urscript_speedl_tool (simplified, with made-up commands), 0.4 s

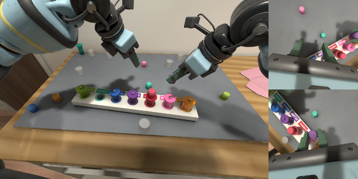R 128 236 285, -40 87 30, 63 2 78, 26. L -13 210 351, 34 87 36, 66 5 -75, 55. Base. Head 10 46. Camera 367, 0 72 69, 100 0 0

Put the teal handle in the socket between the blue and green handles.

right: speedl(in_tool([0.088, -0.152, -0.007, 0.06, -0.02, -0.08]), a=5)
right: rq_move(255)
left: speedl(in_tool([-0.022, -0.230, 0.008, 0.25, 0.12, -0.36]), a=5)
left: rq_move(128)
set_base([0.000, 0.000, 0.000])
set_head([0.00, 0.00])
